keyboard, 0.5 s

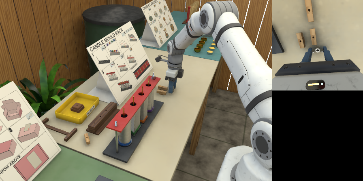R 189 668 1036, 1 100 -1, 43 0 90, 39. Base. Camera 686, 0 55 84, 100 -1 0

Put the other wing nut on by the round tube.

> r43 w1 x10
